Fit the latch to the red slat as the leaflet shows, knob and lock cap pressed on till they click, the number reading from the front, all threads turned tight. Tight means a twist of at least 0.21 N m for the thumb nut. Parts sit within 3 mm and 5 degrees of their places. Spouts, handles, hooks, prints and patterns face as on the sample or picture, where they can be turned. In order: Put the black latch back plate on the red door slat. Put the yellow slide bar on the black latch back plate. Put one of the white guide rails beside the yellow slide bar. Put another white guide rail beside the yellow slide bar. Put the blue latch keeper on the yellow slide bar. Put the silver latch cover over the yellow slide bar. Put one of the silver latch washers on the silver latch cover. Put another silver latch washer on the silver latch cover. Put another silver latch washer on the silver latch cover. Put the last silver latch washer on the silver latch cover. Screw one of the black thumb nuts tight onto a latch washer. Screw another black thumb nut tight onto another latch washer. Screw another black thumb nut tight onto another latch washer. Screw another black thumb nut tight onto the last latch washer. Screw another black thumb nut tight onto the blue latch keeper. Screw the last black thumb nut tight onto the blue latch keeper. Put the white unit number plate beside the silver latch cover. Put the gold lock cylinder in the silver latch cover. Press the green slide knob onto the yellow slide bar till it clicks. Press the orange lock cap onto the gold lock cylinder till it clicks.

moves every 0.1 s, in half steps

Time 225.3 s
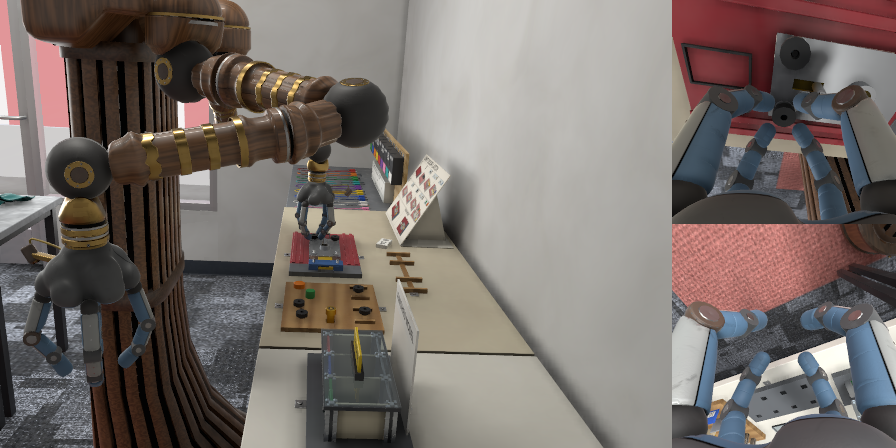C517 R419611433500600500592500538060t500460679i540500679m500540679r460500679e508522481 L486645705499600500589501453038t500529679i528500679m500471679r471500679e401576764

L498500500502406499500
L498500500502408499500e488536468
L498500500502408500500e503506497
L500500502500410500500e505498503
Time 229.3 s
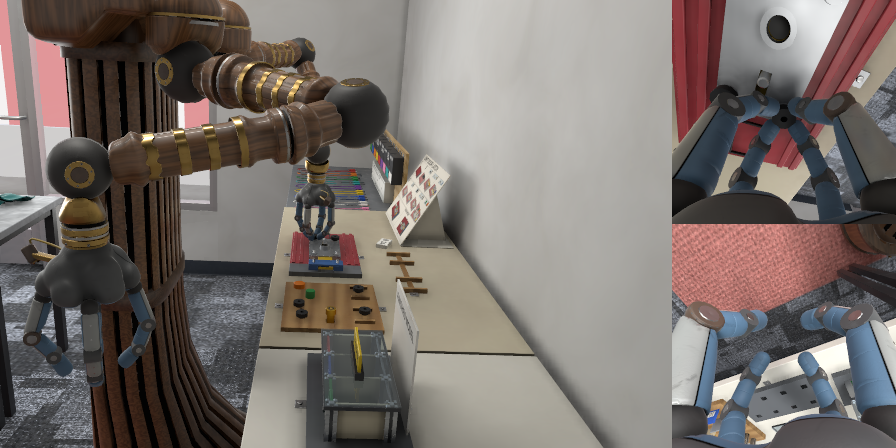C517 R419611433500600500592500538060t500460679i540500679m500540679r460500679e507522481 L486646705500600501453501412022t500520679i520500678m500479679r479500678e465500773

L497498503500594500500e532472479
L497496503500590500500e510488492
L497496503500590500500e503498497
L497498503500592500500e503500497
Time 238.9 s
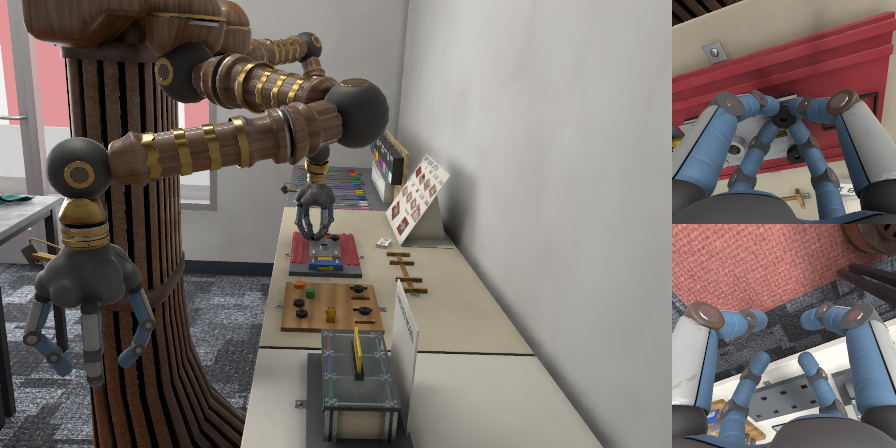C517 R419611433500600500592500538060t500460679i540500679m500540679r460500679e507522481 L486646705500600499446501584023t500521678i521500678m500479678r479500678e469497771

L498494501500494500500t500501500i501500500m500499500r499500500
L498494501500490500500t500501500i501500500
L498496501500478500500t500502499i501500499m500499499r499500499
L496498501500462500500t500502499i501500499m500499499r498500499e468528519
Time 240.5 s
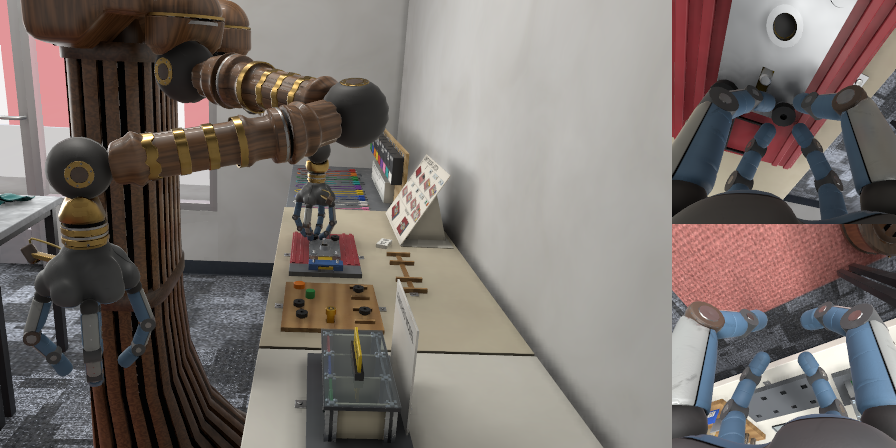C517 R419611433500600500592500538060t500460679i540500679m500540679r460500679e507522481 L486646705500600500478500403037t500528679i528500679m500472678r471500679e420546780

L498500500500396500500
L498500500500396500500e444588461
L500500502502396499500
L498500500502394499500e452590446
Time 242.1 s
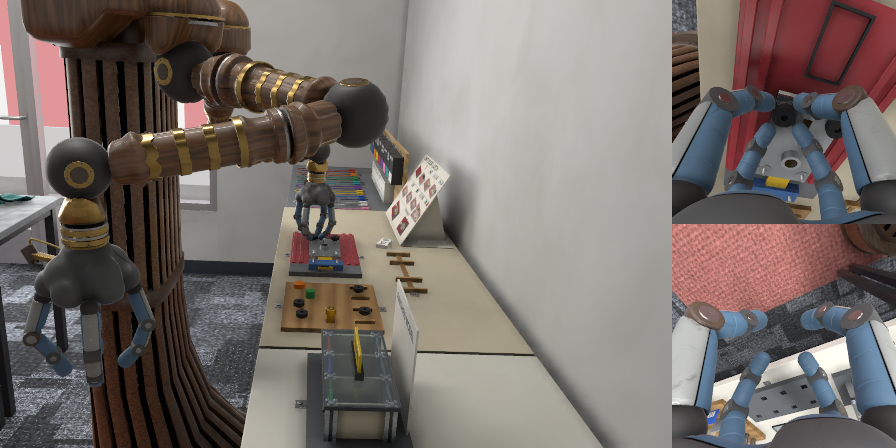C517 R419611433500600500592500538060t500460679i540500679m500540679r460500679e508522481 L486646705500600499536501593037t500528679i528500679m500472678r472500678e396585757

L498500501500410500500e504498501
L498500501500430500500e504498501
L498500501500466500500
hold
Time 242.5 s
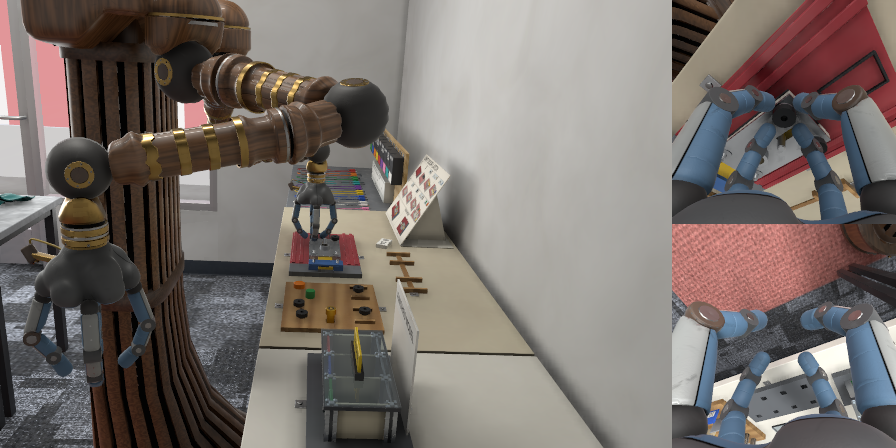C517 R419611433500600500592500538060t500460679i540500679m500540679r460500679e508522481 L486646705500600500487500599037t500528679i528500679m500472678r472500678e396585757

hold
L498502500500504500500t500498500i497500500m500502500r502500500e510488511
L498504500500506500500t500495500i495500500m500504500r504500500e513478520
L500504502500506500500e514474524
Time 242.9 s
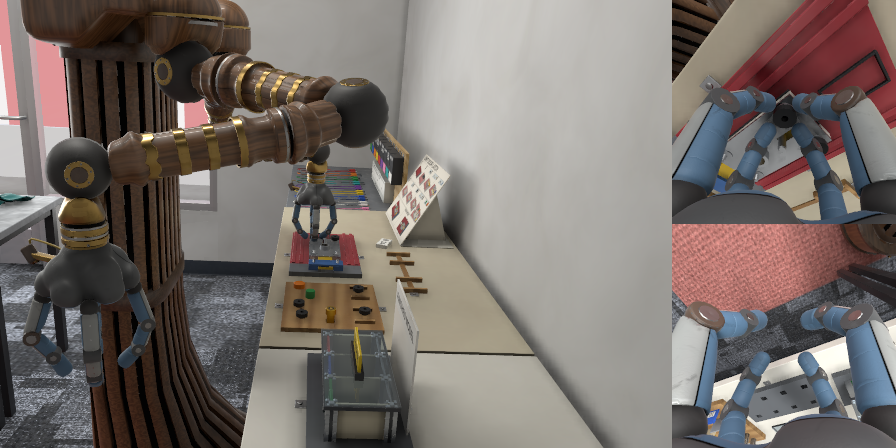C517 R419611433500600500592500538060t500460679i540500679m500540679r460500679e508522481 L486646705500600500489500599033t500526679i526500679m500473679r473500679e397582759

L500502502500510500500t500495500i495500500m500504500r504500500e513478520
L498498501500522500500t500495500i495500500m500504500r504500500e507486512
L498498501498538500500t500501500i499500500m500504500r504500500
L498500501498566500500t500497498i495500497m500503498r504500498e527452538
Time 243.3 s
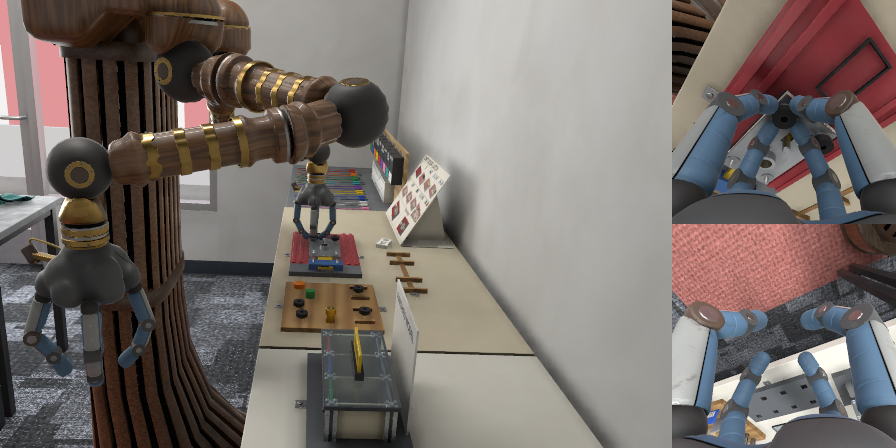C517 R419611433500600500592500538060t500460679i540500679m500540679r460500679e508522481 L486647705500600500501500600027t500523680i523500680m500476679r476500679e399577763

L498500501500592500500t500490495i487500493m501512494r512500494
L498500501500604500500t500484492i479500488m501519489r520500488
L498498500498608500500t500483491i476501486m501522487r523499486e556414549
L498498500498608500500i477501487r522500487
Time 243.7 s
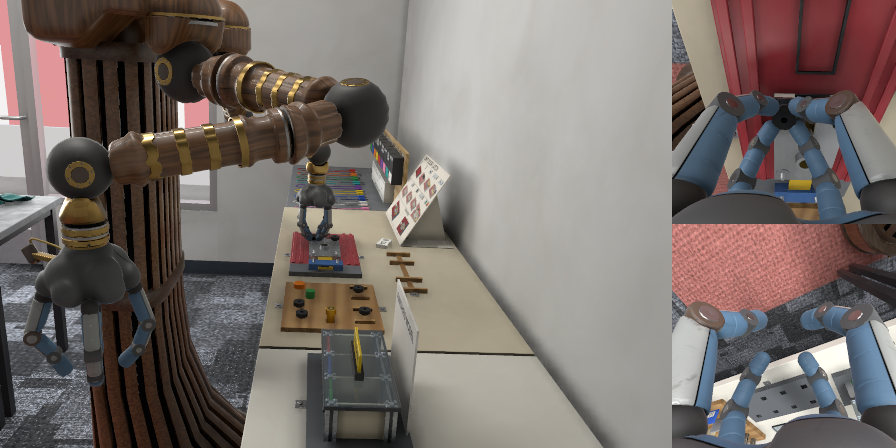C517 R419611433500600500592500538060t500460679i540500679m500540679r460500679e508522481 L486647705500600500573500568024t500521678i521500678m500478678r478500678e411560775

L498498500498606500500
L498496501498606500500m499521488r521501488
L496496501500606500500i477499487e565416521
L496498501500606500500
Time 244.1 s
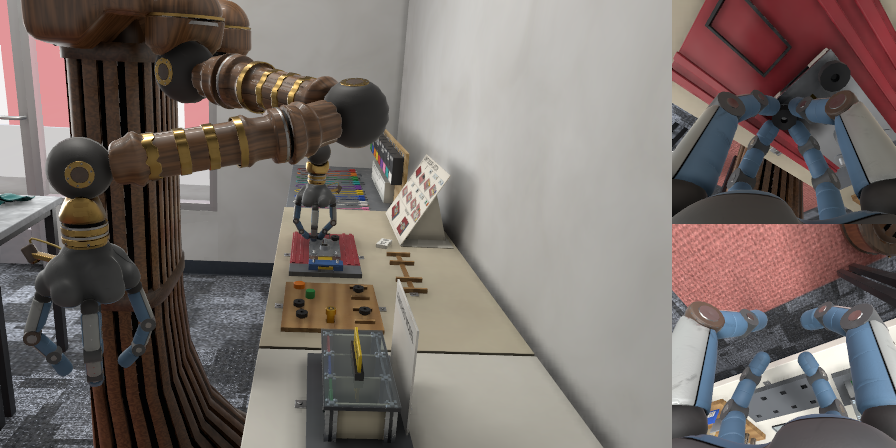C517 R419611433500600500592500538060t500460679i540500679m500540679r460500679e507522481 L486647705500600501600500494023t500521678i521501678m501478678r478500678e425541781

L496496501498606501500
L496496501498606501500
L496496501500606500500
L496496501500606500500
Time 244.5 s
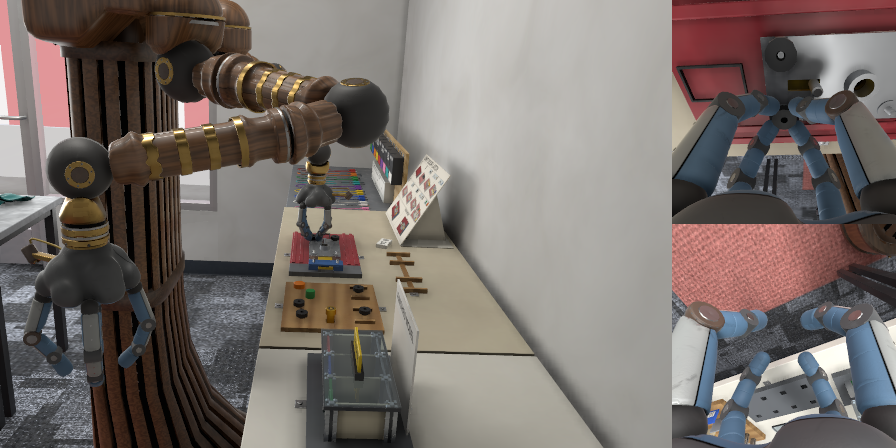C517 R419611433500600500592500538060t500460679i540500679m500540679r460500679e507522481 L486647705500600501564500423023t500521678i521500678m501478678r478500678e442523782

L496496501500606502500
L496496501500606502500
L496496501500606500500
L496496501500606500500
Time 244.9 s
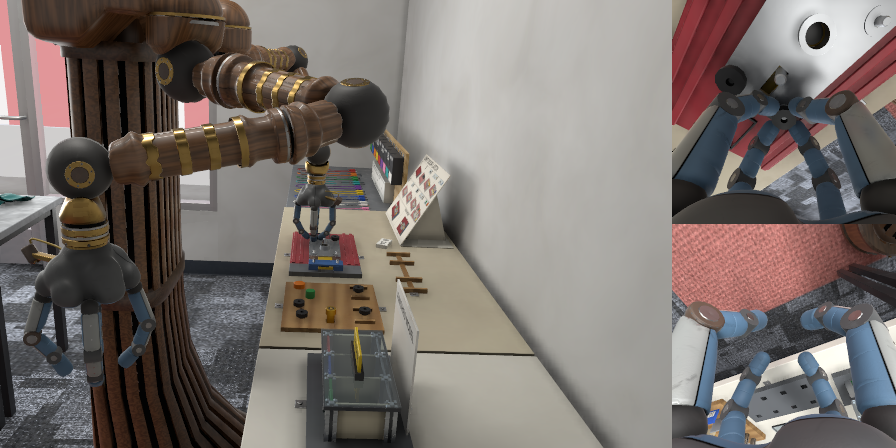C517 R419611433500600500592500538060t500460679i540500679m500540679r460500679e507522481 L486647705501600501488501401023t500521678i521500678m500478678r478500678e458507777

L497496503500606502500
L497496503500600502500i478502487e552456468
L497496503500596500500i478505487m504521488r521495488e515484489
L495496503500594500500i479509488m507520489r521492488e503498497
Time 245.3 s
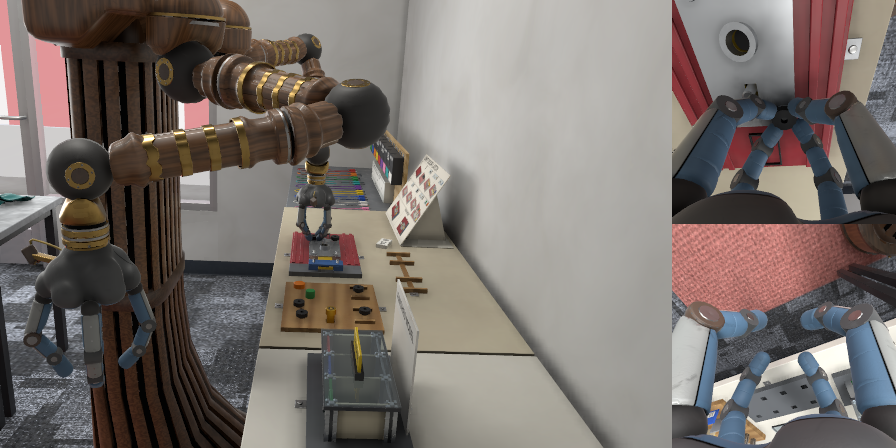C517 R419611433500600500592500539060t500460679i540500679m500540679r460500679e507522481 L486647705500600500428500431022t500520678i520494678m494479677r479505678e468498771

L497496503502594500500i479511488m509520489r520490488e504496499
L497496503502592500500e505496497
L497496503500592500500i479513488m511520489r519489489e503498495
L500496502500586500500i479514487m512520488r519488489e502494499
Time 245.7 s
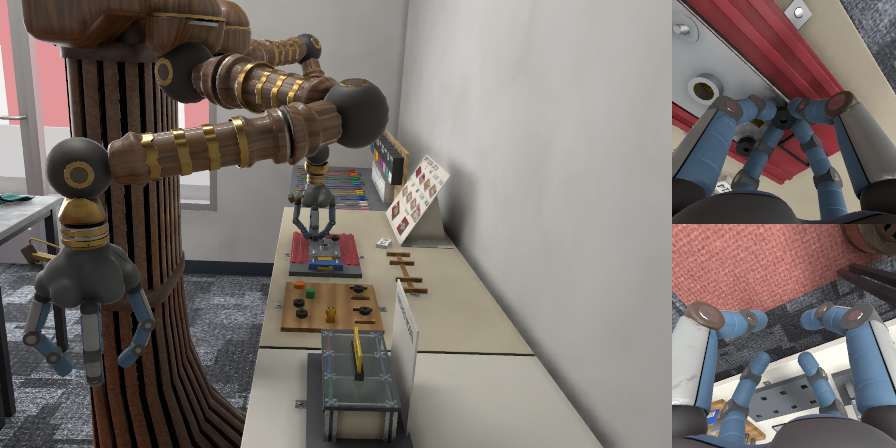C517 R419611433500600500592500538060t500460679i540500679m500540679r460500679e507522481 L486647705500600500400500494021t500520678i520494678m493479677r480505677e468498771

L500496502500552500500i479515487m514520488r519486489
Li479516487m515520488
Li479517487r518485489
hold
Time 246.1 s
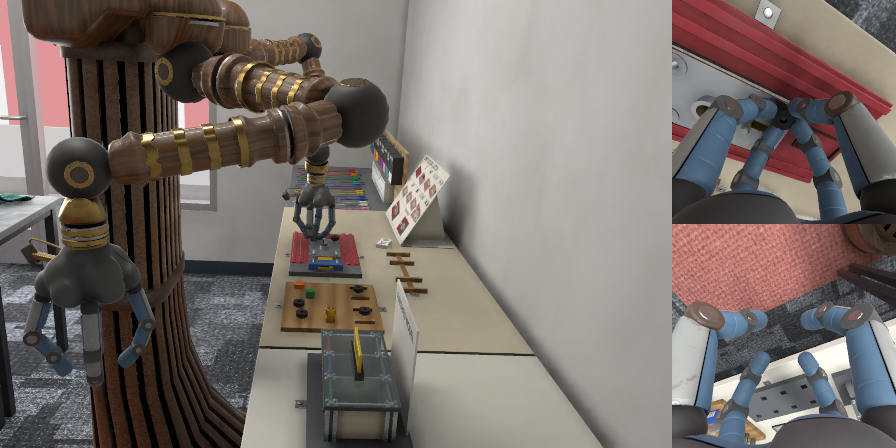C517 R419611433500600500592500538060t500460679i540500679m500540679r460500679e507522481 L486647705500600500403500524021t500520678i520495678m494479677r480504677e469497771

L500496502500504498500t500490495i484511492m510515492r514490493e498500501
Lt500497498i495503498m503504498r504497498e490506506
Lt500501500i500499500m500499500r500501500e487506509
Li501499500m500499500r499500500e485512509
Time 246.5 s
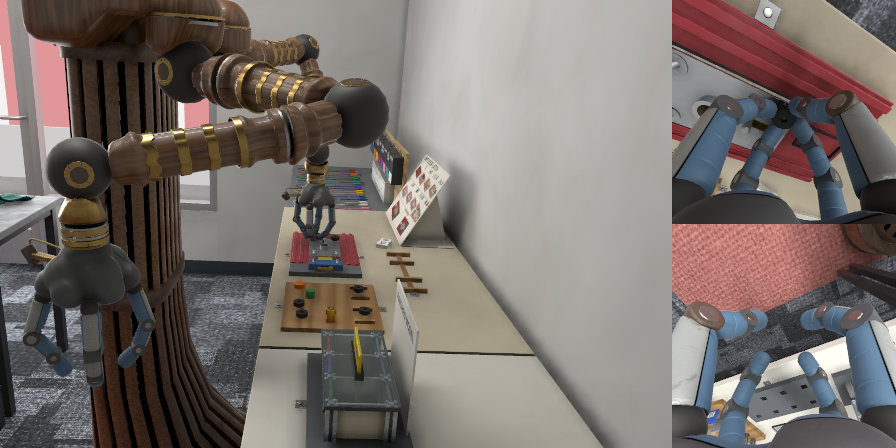C517 R419611433500600500592500538060t500460679i540500679m500540679r460500679e507522481 L486647705501600500403501525024t500522679i521495679m494478678r478505678e466499772

Lt500501499i502500499m500498499r498499499e485514509
Lt500501499i502501499m500498499r498499499e485514509
L498498501t500505499i505502499m501495500r495498500e483516508
Lt500505500i506504500m503496501r495497501e491510504
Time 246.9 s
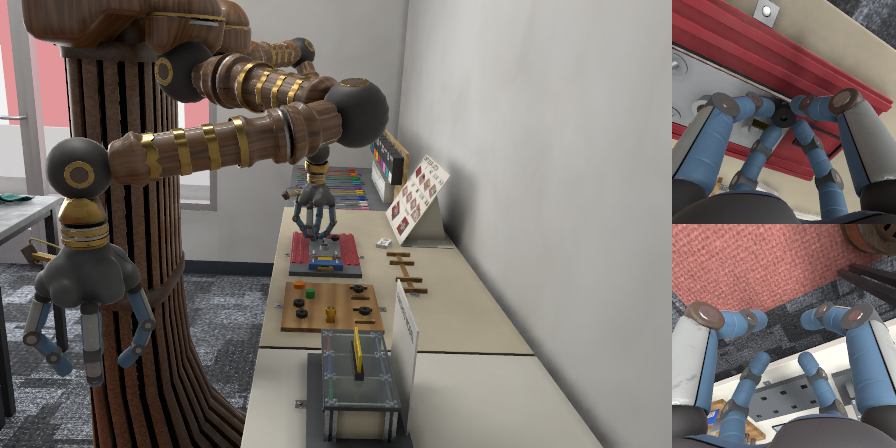C517 R419611433500600500592500538060t500460679i540500679m500540679r460500679e507522481 L486646705501600500403501526030t500525678i524495678m494475677r476504677e462502775

Lm505496502r496497502
L498498500500500500500i502503501r498497501
Li501502501
L498496500t500503500i503501500m501496500r496499500
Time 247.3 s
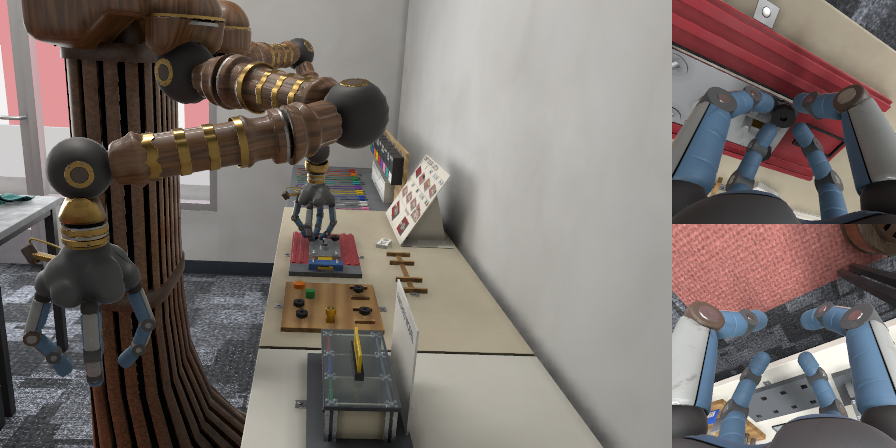C517 R419611433500600500592500538060t500460679i540500679m500540679r460500679e507522481 L486646705501600500403501526037t500529678i529499679m499472679r472501678e462502775

L498484501i503501500e482502508
L497470497500498500500m501497500e463506517
L496466484500490500500e463520517
L498468468500480500500e474538512
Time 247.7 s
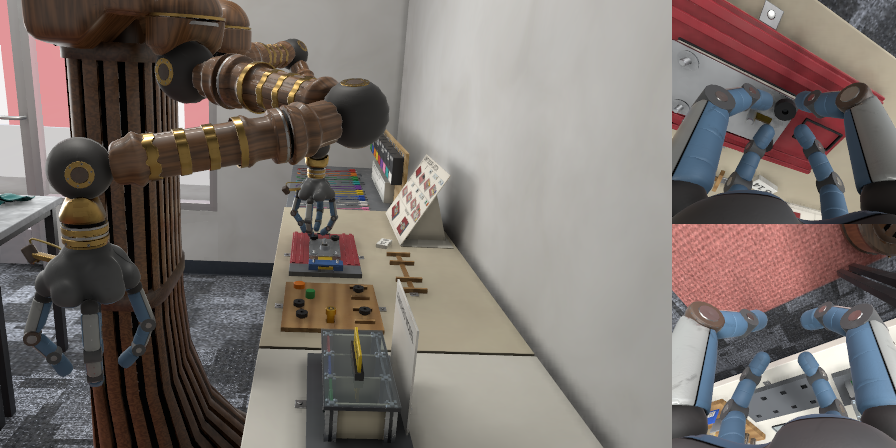C517 R419611433500600500592500538060t500460679i540500679m500540679r460500679e507522481 L486641704501600500403501522043t500532678i531500679m500469679r468500678e456504778

L496474443500470500500e497558503
L497484423500462500500e525576490
L497492406500452500500
L497498398500444500500
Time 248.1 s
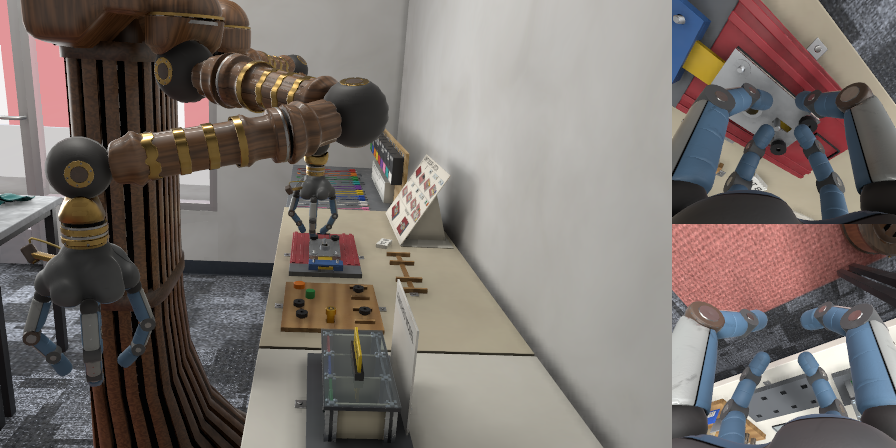C517 R419611433500600500592500538060t500460679i540500679m500540679r460500679e507522481 L486637688500600500400500493043t500532678i531500679m500468679r468500679e459519777

L494500393500440500500e554624458
L494500395500438498500e553628447
L493500397500438498500e551624437
L495500398500436500500e548620426
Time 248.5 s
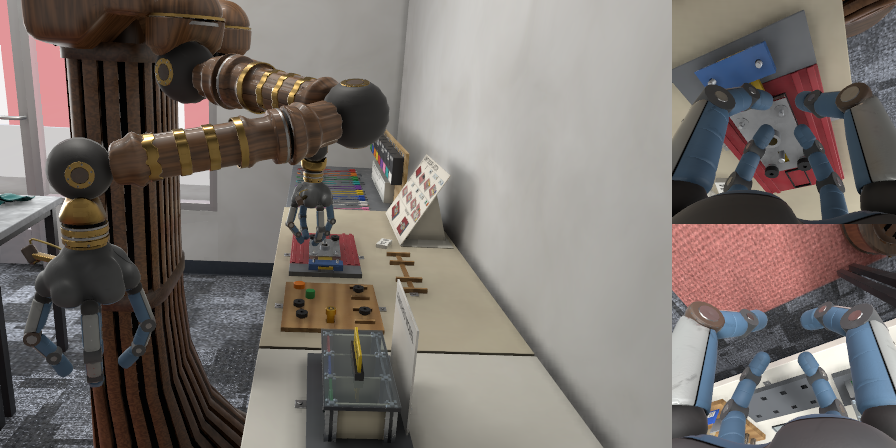C517 R419611433500600500592500538060t500460679i540500679m500540679r460500679e507522481 L485637668500600501411500454043t500532678i531500679m500468679r468500679e471546765

L494500401500436500500e539616419
L494500403500436498500e547596413
L494500403500436498500
L496500402498434500500
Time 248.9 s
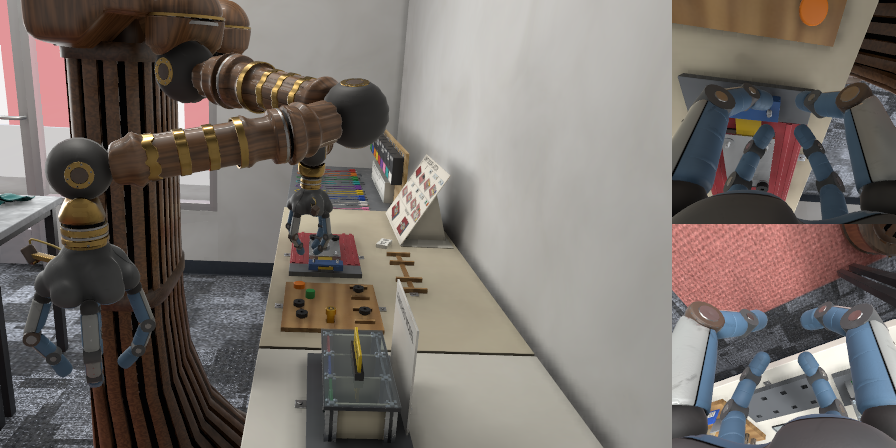C517 R419611433500600500592500538060t500460679i540500679m500540679r460500679e507522481 L484637643500600501449501414043t500532678i531500679m500468679r468500679e480569746

L495500400498434500500e547558398
L495500400500436498500e576516396
L495500400500436498500e585494394
L495500398499436498500e581484395
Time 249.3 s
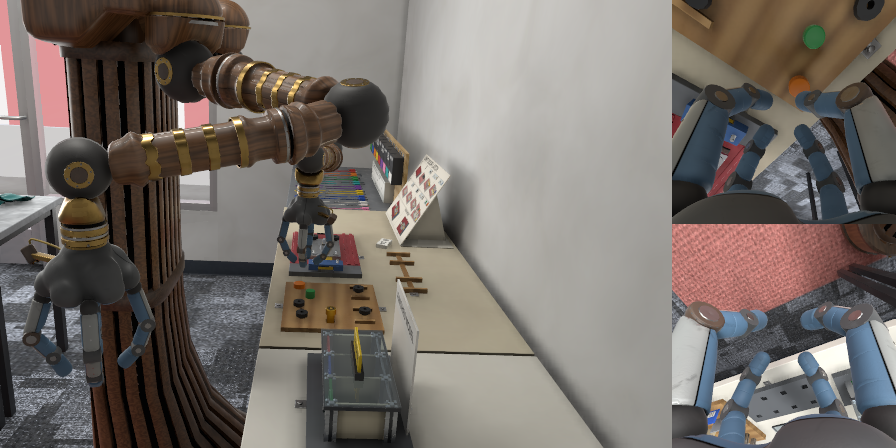C517 R419611433500600500592500538060t500460679i540500679m500540679r460500679e507522481 L484637620499600501496501400043t500532678i531500679m500468679r468500679e494577722

L495498398499438498500e563492392
L495498398498440500500e548496393
L494502403496446499500e532504401
L495508414497454497500e529496412
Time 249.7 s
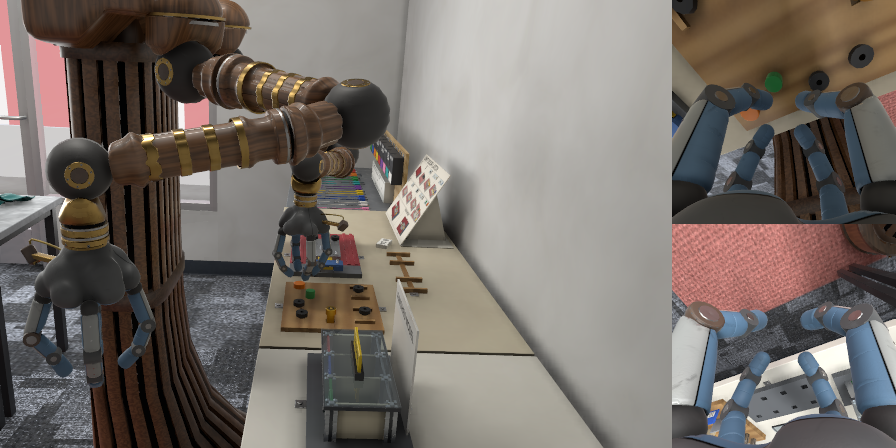C517 R419611433500600500592500538060t500460679i540500679m500540679r460500679e508522481 L483637597499600501540501409043t500532678i531500679m500468679r468500679e505576698

L498518435498466500500e515500434
L499526454498474500500e498512458
L500530477496482499500e488520482
R497498503 L500528494497488497500
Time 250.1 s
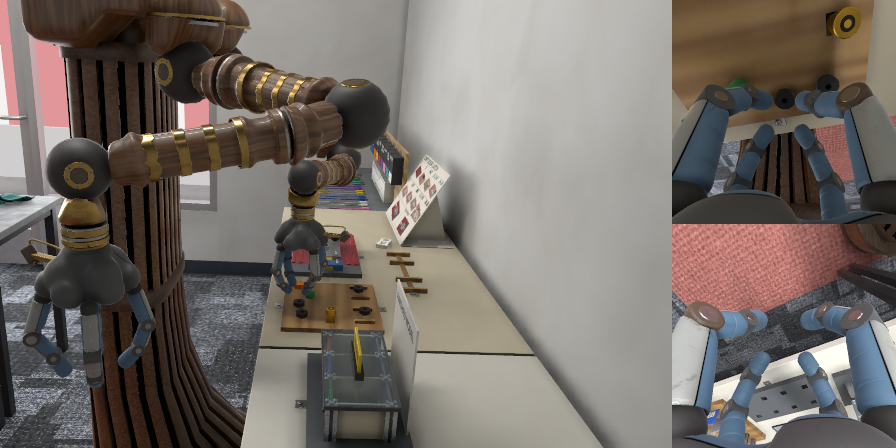C517 R419611433500600500592500538060t500460679i540500679m500540679r460500679e508522481 L483643585499600501559501419043t500532678i531500679m500468679r468500679e506578687

L500518502
hold
hold
L498498501500500500500
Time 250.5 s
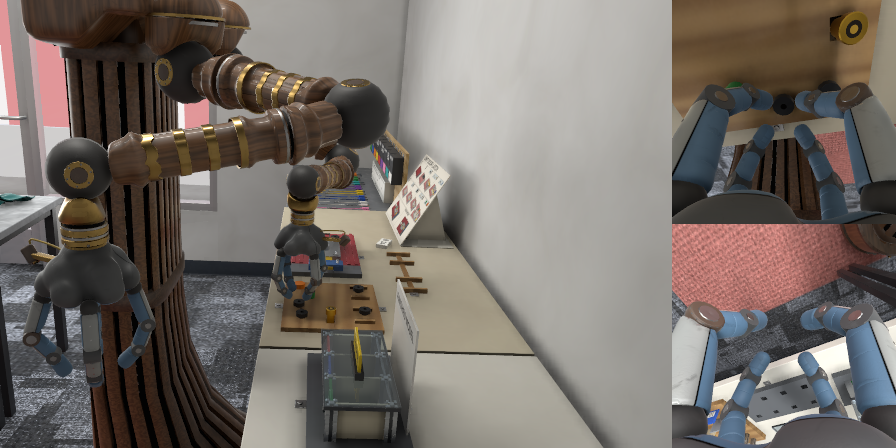C517 R419611433500600500592500538060t500460679i540500679m500540679r460500679e507522481 L483645585500600500561500421043t500532678i531500679m500468679r468500679e505580687

hold
L497504503
L499512504
L499518504
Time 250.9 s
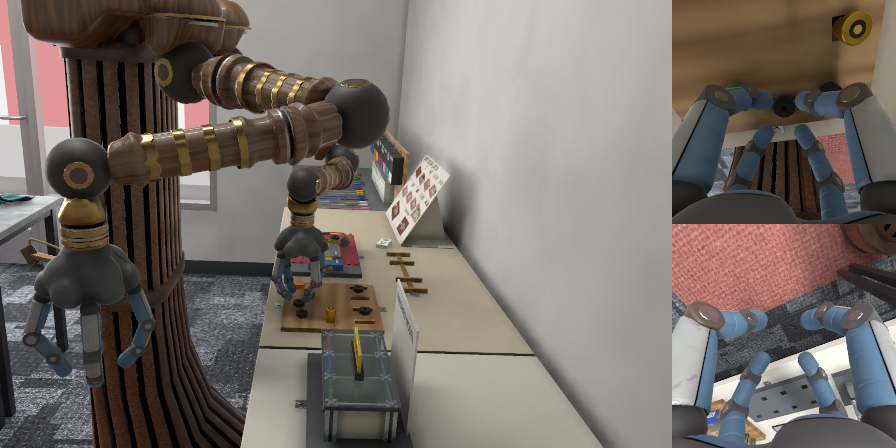C517 R419611433500600500592500538060t500460679i540500679m500540679r460500679e507522481 L483647586500600500561500421043t500532678i531500679m500468679r468500679e505580687

L498520501
L498520501
L498516501
L498512501
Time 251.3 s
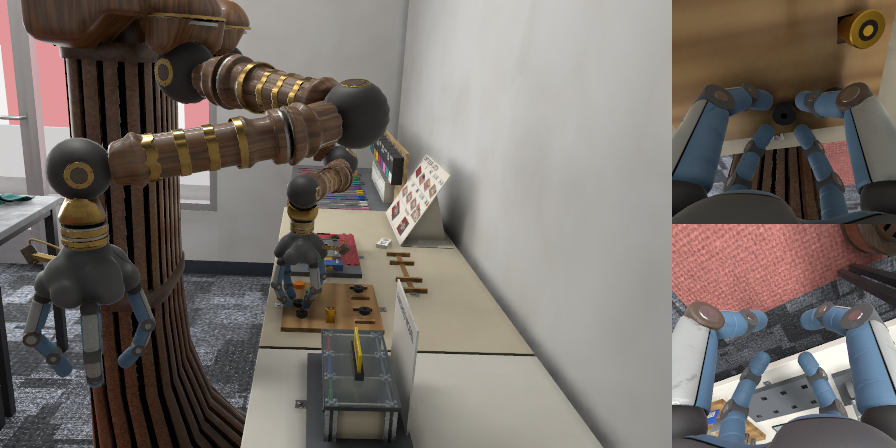C517 R419611433500600500592500538060t500460679i540500679m500540679r460500679e507522481 L483651586500600500561500421043t500532678i531500679m500468679r468500679e504581687

L498508501
hold
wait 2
Lt500496500i495500500m500505500r504500500
hold
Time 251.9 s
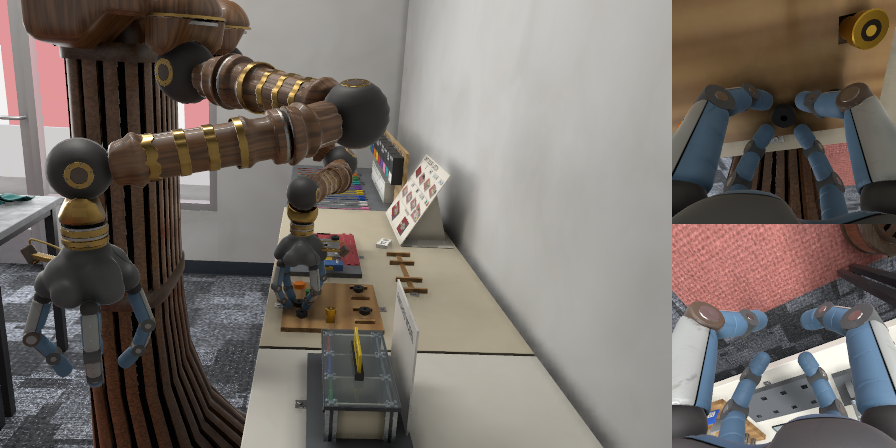C517 R419611433500600500592500538060t500460679i540500679m500540679r460500679e508522481 L483652586500600500561500421042t500531678i531500679m500469679r469500679e504581688

Lt500496500i495500500m500505500r504500500
Lt500496500i495500500m500505500r504500500
Lt500496500i495500500m500505500r504500500
Lt500496500i495500500m500505500r505500500
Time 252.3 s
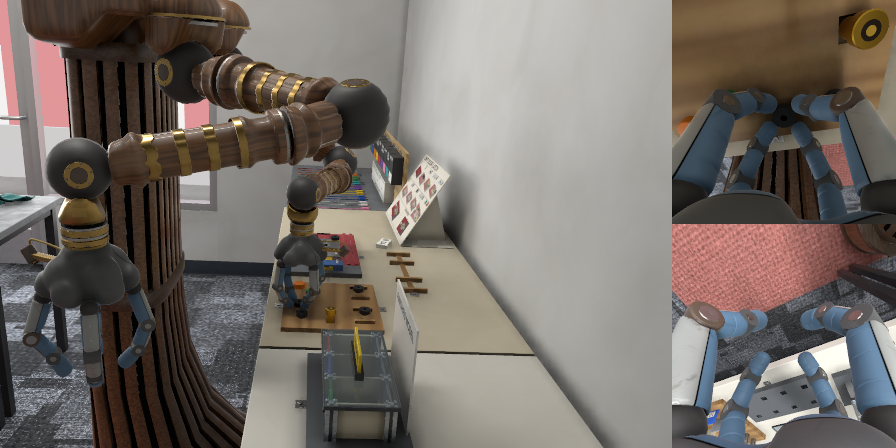C517 R419611433500600500592500538060t500460679i540500679m500540679r460500679e508522481 L483652586500600500561500421030t500525678i524500679m500476679r474500679e504581688

Lt500496500i495500500m500505500r505500500
Lt500496500i494500500m500501500r505500500
Lt500498499i495500498m500505498r504500498
Lt500493496i488500493m500513493r511500494
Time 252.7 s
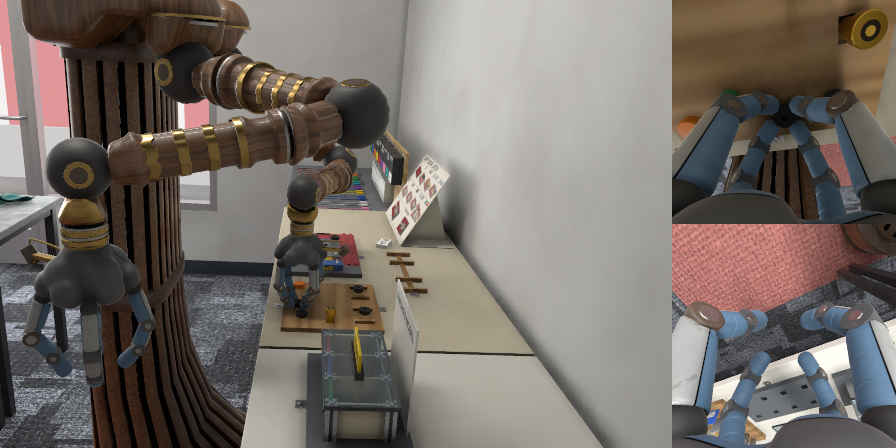C517 R419611433500600500592500538060t500460679i540500679m500540679r460500679e508522481 L483652586500600500561500421026t500523679i522500680m500477680r477500680e504581687

Lt500488493i481500488m500521488r519500489
Lt500487493i480499488m500521488r520500489
L498490501r519500489
L498476501m499519489
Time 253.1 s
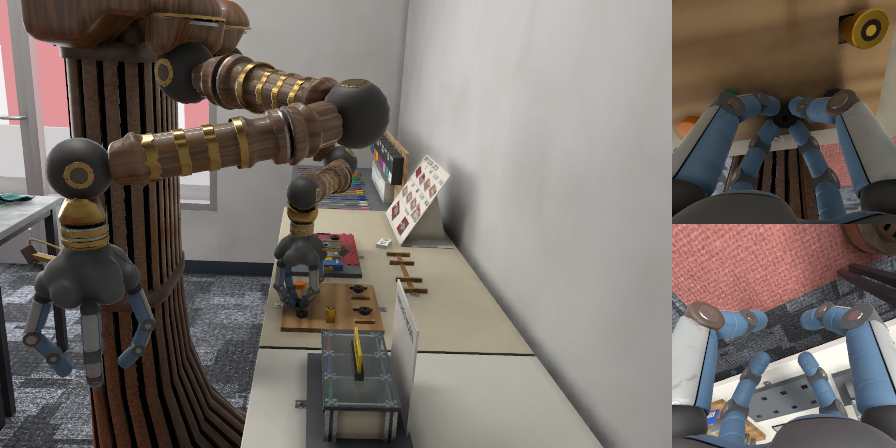C517 R419611433500600500592500538060t500460679i540500679m500540679r460500679e508522481 L483651586500600500561500421023t500522678i520501679m501479678r478500678e504581687

L500466508500494500500
L503462519500484500500
L507464537500474500500
L512468557500462500500
